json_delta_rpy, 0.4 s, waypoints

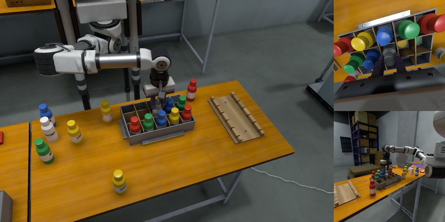R 614 120 113, 0 -1 -100, -1 -100 1, 27. Base. Camera 1255 -124 824, -62 28 -73, 34 94 6

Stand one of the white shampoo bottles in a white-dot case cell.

{"arm": {"position": {"x": 0.0, "y": 0.0, "z": -0.1}, "grip": 0.37}}
